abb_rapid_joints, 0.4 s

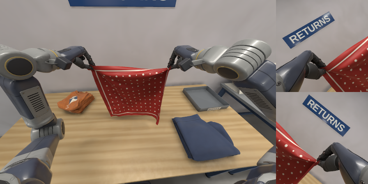R joints 56 94 -50 114 61 -70 43, 525 -154 1281, 56 16 -81, 78 22 58, 0, tips 17 40 124, 24 47 125, 6 47 125, -10 43 56, -22 42 51. L joints 34 69 -15 112 48 -97 14, 525 214 1280, 55 -21 -81, -79 19 -58, 0, tips 14 -40 124, 24 -48 125, 6 -47 125, -10 -43 56, -22 -42 51. Torso joints 594. Base. Head 0 40. Camera 122 0 1465, 76 0 -65, 0 -100 0
T_ROB_R: MoveAbsJ [56.0,94.4,-49.8,114.1,61.4,-70.4,43.1], vmax, fine, tool0;
T_ROB_R: g_MoveTo 0.0;
T_ROB_R: Set_thumb [16.5,39.7,124.5];
T_ROB_R: Set_index [23.9,47.0,124.7];
T_ROB_R: Set_middle [6.1,47.2,125.4];
T_ROB_R: Set_ring [-10.0,43.4,55.7];
T_ROB_R: Set_little [-21.8,41.9,50.7];
T_ROB_L: MoveAbsJ [34.1,69.4,-15.1,111.7,47.9,-96.8,13.5], vmax, fine, tool0;
T_ROB_L: g_MoveTo 0.0;
T_ROB_L: Set_thumb [13.8,-40.4,124.4];
T_ROB_L: Set_index [24.4,-48.1,125.1];
T_ROB_L: Set_middle [6.3,-47.4,125.4];
T_ROB_L: Set_ring [-10.1,-42.8,55.6];
T_ROB_L: Set_little [-21.9,-41.7,51.0];
Set_torso [594.5];
Set_base [0.0,0.0,0.0];
Set_head [-0.1,40.1];

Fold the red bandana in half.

T_ROB_R: MoveAbsJ [56.4,94.6,-49.3,114.7,61.7,-70.8,43.3], vmax, fine, tool0;
T_ROB_R: g_MoveTo 0.3;
T_ROB_R: Set_thumb [20.9,80.6,100.6];
T_ROB_R: Set_index [16.6,27.9,114.0];
T_ROB_R: Set_middle [3.3,26.7,111.2];
T_ROB_R: Set_ring [-10.1,43.7,55.6];
T_ROB_R: Set_little [-21.4,41.9,50.7];
T_ROB_L: MoveAbsJ [34.3,69.6,-14.9,112.2,48.2,-97.2,13.7], vmax, fine, tool0;
T_ROB_L: Set_thumb [20.6,-80.9,100.5];
T_ROB_L: Set_index [16.6,-27.8,114.4];
T_ROB_L: Set_middle [3.3,-26.9,111.7];
T_ROB_L: Set_ring [-10.6,-42.3,56.0];
T_ROB_L: Set_little [-21.3,-40.9,51.3];
Set_base [-73.3,-15.4,3.6];
